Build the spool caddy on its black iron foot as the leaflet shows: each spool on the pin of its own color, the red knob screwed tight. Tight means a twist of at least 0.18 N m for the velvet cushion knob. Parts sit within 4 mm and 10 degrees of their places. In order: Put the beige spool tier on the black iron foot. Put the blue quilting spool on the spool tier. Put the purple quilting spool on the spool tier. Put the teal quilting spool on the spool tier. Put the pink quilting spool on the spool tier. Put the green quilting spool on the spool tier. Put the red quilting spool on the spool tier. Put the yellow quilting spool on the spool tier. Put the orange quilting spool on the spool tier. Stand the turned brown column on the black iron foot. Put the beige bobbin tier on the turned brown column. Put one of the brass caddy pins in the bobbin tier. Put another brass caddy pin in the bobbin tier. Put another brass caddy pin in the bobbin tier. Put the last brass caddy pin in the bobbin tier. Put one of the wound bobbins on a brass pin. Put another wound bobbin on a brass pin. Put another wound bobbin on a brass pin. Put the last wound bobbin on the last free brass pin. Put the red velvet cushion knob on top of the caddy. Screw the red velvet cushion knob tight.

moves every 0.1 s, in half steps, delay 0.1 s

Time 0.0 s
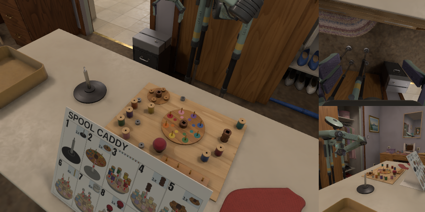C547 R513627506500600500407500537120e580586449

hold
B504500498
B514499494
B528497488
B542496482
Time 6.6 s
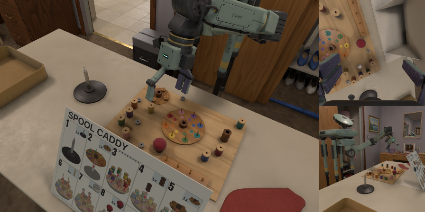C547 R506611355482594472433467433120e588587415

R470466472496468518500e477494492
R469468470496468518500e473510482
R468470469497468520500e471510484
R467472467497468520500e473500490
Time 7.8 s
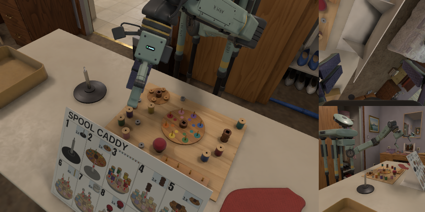C547 R485593333470582451511452413120e568588407

R461488459500472524500
R460490457500472524500
R460492457501474526500
R459494456500474527500
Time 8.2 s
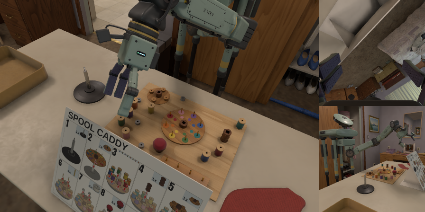C547 R476591324466576445537457418120e559588405

R458496454500474527500
R455498454501474529500
R454502452501474529500
R454504449502476528500
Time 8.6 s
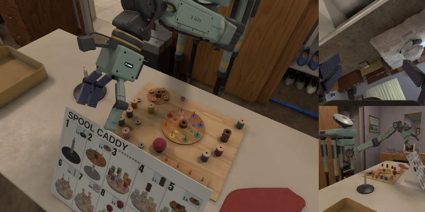C547 R467590314462570439560469427120e549590404

R453504448502478528500
R455504451501480526500
R463504462499484520500
R476502473499490513500
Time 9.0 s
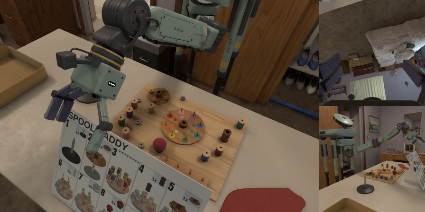C547 R458591304459564435576484437120e535591405

R488500486
R497500495500498503500
hold
hold
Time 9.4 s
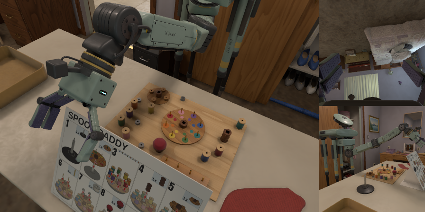C547 R456591301459562433579487440120e532592406

R512496514497502500460
R526492530499502498460
R547490550502502496460
R559488566507504493460
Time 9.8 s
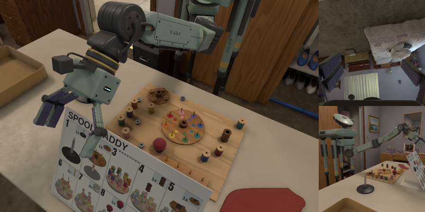C547 R459590305459562433578486439110e545592404

R568492575511506487460
R572494577514508482463
R573502578516508481500e566492510
R573508578518508480500
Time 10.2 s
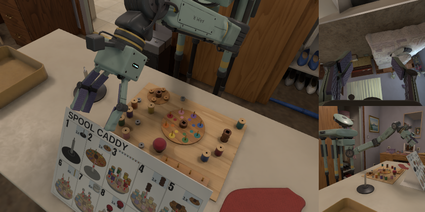C547 R475589324463571440574483434069e562589405

R573518576519510479500
R573522576519510479500
R572530574519510479500
R571538572521512478500
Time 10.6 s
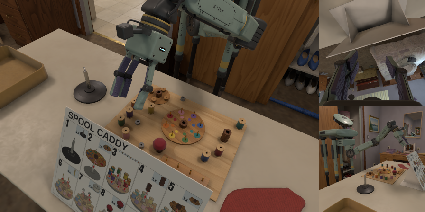C547 R489593338470581450567481429060e576589409

R571546570522512479500
R569552566522512479500
R568556565522512479500
R565558564523512481500
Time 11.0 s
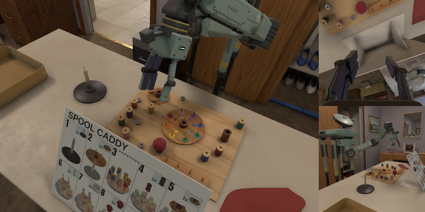C547 R503603352479591464558483421060e587592412

R563562561523514481500e547514518
R559566556522514482500e546504524
R555572554522512482500e543508523
R551578552521512485500e541500527
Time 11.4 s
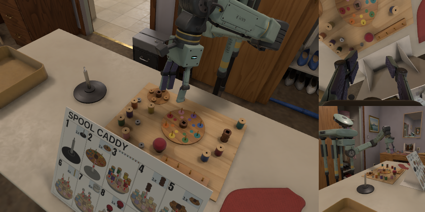C547 R516616365488597480549488413060e597594416

R544586545520512486500e538508522
R539592538520510486500
R531594530517508490500
R525596524514508492500e519526506
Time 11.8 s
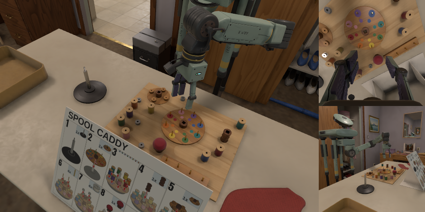C547 R526638375498600496540497408060e604599420

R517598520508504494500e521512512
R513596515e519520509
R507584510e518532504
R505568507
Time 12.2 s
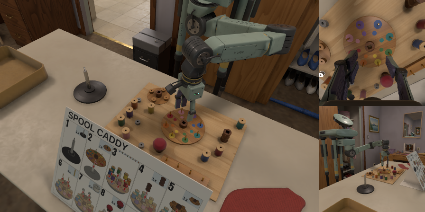C547 R529656378500600499538499408060e608604421

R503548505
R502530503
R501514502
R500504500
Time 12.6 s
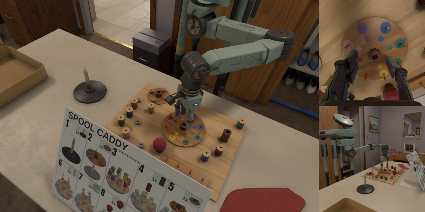C547 R529665379500600499539499408060e609607421

hold
hold
R501484494
R502472489501500502500
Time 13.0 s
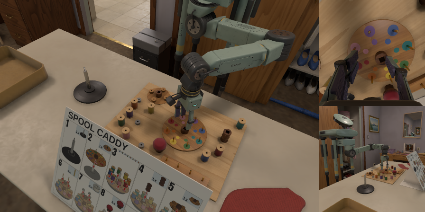C547 R529664378500600499539499408060e609607421

R507480475
R508504467
R506520474
R502522489
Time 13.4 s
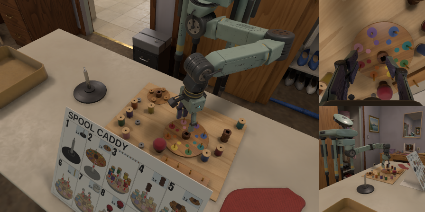C547 R531664373499600500539501408060e608607420

R500512497
hold
hold
hold
R501484494
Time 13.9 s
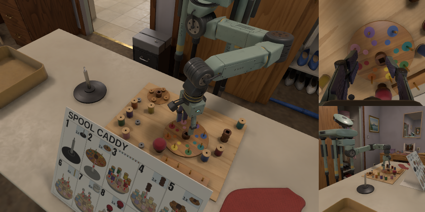C547 R531665373499600500539500408060e608608420

R502470489
R504482475
R505504465500498500500
R503520473
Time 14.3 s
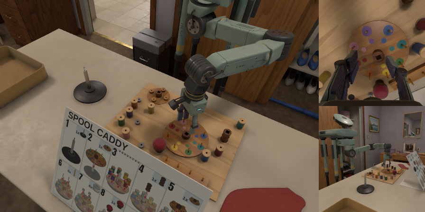C547 R531662369499600500539500408060e606607419

R500522490
R500514497499500498500
hold
R500500500
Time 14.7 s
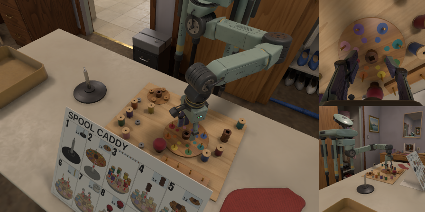C547 R532665366500600500539500408060e606608418

hold
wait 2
R500514500
R498526501
R498528501
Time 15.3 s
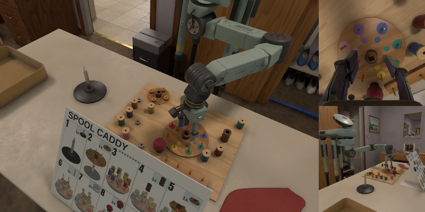C547 R532667367500600500539500408060e606609418

R500522500
R500512500
hold
hold
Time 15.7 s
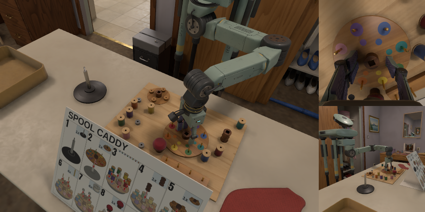C547 R531671367500600500539500408060e606611418

R501500502500500500464
hold
R500500500
hold
hold
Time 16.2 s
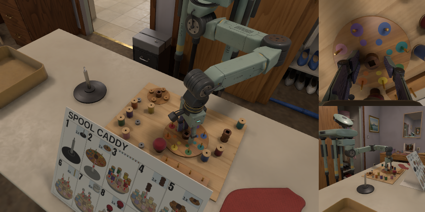C547 R531671367500600500539500408045e606611418

hold
hold
hold
hold
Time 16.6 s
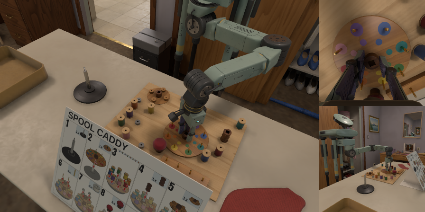C547 R531671367500600500539500408031e606611418

R500500500500500500490
hold
hold
hold
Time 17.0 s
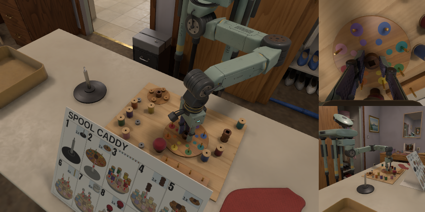C547 R531671367500600500539500408030e606611418

hold
R500480500500502500500
R500458500500508500500
R498434504500520500500
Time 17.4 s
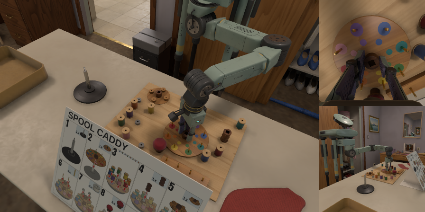C547 R531668367500600500538500408030e606609418

R496422508500530500500
R489422515500534500500
R480436527500536500500
R470462541500536500500
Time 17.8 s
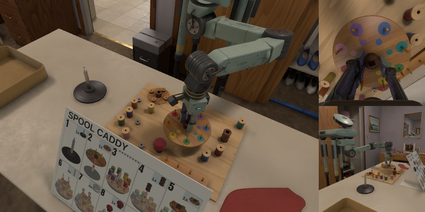C547 R530653369500600500517500401030e605602419

R463478551500538500500
R460486555500538500500
R461488552501536502500
R463488551503536500500
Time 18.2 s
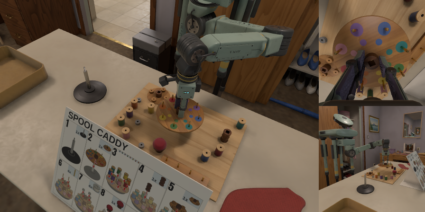C547 R522648380500600499489499401030e603601418

R463488551502536499500
R460488548500538500500
R458488544500538500500
R457488543501536502500
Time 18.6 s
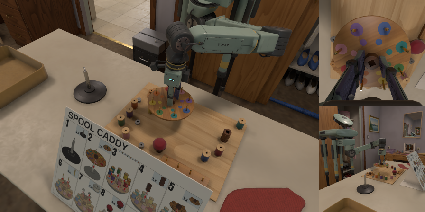C547 R513646390500600499462499407030e598600415

R455490540500536500500
R453490538500536500500
R452488536500536500500
R450488533500536500500
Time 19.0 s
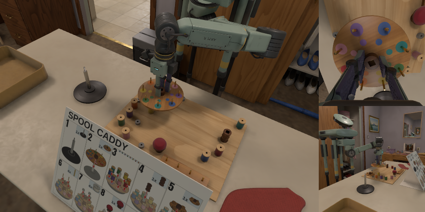C547 R504644399500600500439500421030e591599411

R449488531500538500500
R448488530501536502500
R446488531501536502500
R443488530500536500500
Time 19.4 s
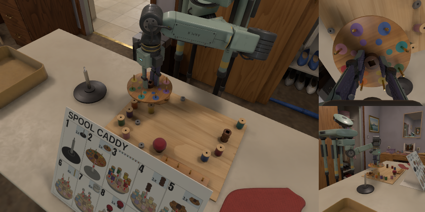C547 R492641405499600500420500441030e579599406

R442486529500536500500
R442486529500536500500
R439488528500536500500
R435488529498538501500
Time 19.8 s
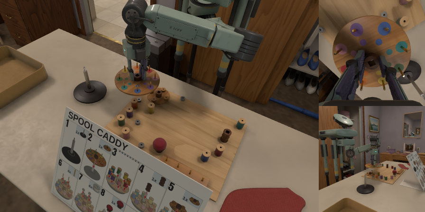C547 R480638412500600500406500465030e565597403

R431486527500536503500
R432486526501532502500
R439488524500528500500
R452490519498522501500
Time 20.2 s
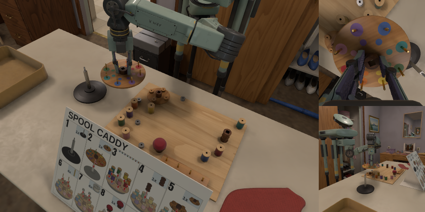C547 R465636417500600501401500490030e550596402

R469492512498514501500
R485496506
hold
hold
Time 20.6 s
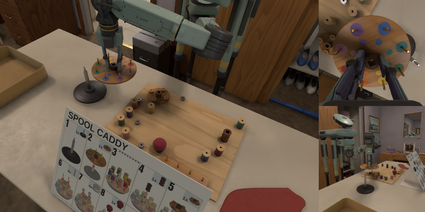C547 R459635420500600500400500499030e545596402

hold
R485498503500512500500
R470496506502524499500
R461496508502530499500
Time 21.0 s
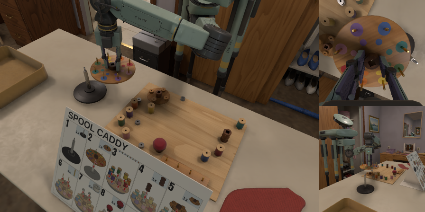C547 R456634420500600500400500507030e542596403

R461498508500534500500e464490508
R464496508498536501500e471480511
R464494508500536503500e473486510
R466496507501534502500
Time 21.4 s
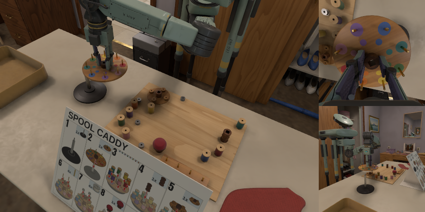C547 R448634422500600500405500533030e534594404

R466498507500534500500
R469498508498534501500
R467496509498536501500
R466496507500534500500
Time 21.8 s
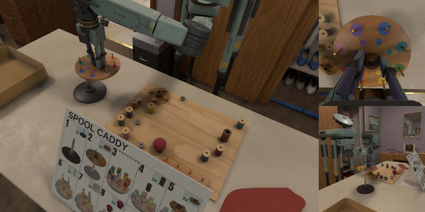C547 R441633423500600500417500556030e527595406

R466496507500534500500
R464498508500534500500
R463500509498534501500
R460506509498530501500
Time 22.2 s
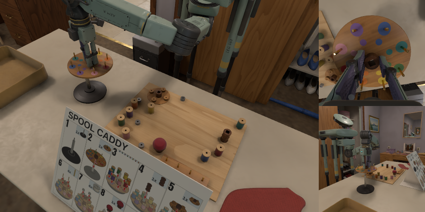C547 R433633425500600500434500575030e519596408

R460514509501524502500
R475522506501512502500
R491526501
R500522500
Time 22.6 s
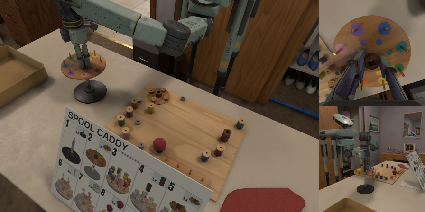C547 R427637426500600500443499582030e514599410

R500520500500500500500
hold
hold
R500498500
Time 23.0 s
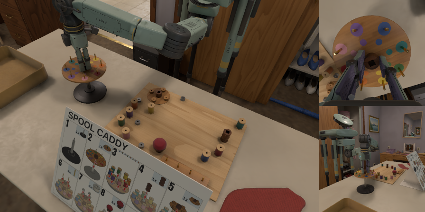C547 R427640426500600500443499582030e514600409

hold
R500500500
R500502500
R500504500
R500508500
R500508500
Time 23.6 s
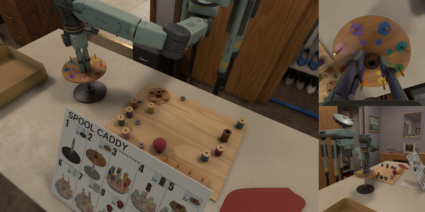C547 R427641426500600500443499582030e514601409

R501510502
R501510502
R500510500
R500510500
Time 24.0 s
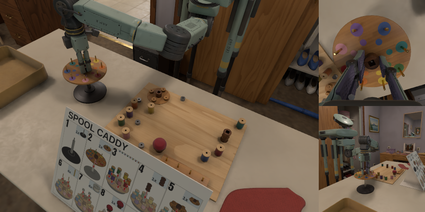C547 R427643426500600500443500582030e514602409

R500512500
R500510500
hold
R500500500
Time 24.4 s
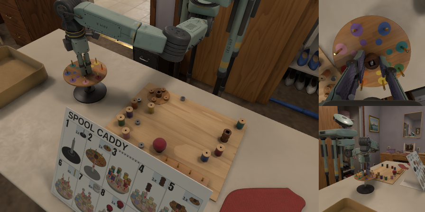C547 R427646426500600500443499582030e514603408

hold
hold
R500518500
R500536500
R500552500
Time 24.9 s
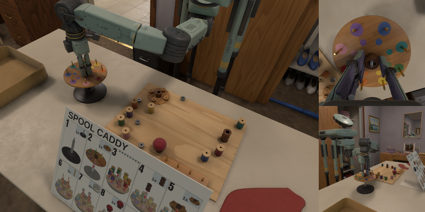C547 R427650426500600500443500582030e514605408

R500554500
R500558500
R498556501
R501542502
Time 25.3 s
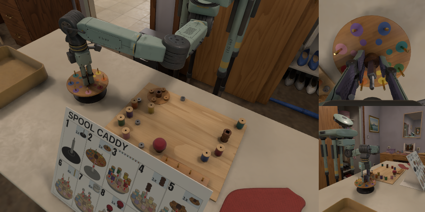C547 R427662426500600500443500582030e515611406

R501530502
R500518500
R500512500
R500506500
